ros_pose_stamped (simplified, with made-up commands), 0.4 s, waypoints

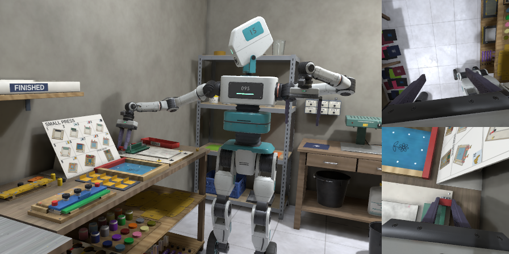R 360 -703 843, 36 -2 -93, -5 -100 0, 37. L 380 330 1079, 0 0 -100, 0 -100 0, 128. Base. Camera 1981 373 1275, -92 -35 -15, -36 93 3
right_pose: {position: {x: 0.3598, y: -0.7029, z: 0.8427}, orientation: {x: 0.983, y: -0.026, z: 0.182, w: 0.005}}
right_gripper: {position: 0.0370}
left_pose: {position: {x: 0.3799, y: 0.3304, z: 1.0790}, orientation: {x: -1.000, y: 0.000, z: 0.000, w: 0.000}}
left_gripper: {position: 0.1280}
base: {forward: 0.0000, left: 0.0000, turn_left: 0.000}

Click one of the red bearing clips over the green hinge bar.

right_pose: {position: {x: 0.3613, y: -0.7031, z: 0.8321}, orientation: {x: 0.983, y: -0.026, z: 0.182, w: 0.005}}
right_gripper: {position: 0.0270}
left_pose: {position: {x: 0.3800, y: 0.3304, z: 1.0790}, orientation: {x: -1.000, y: 0.000, z: 0.000, w: 0.000}}
base: {forward: 0.0001, left: 0.0000, turn_left: 0.000}
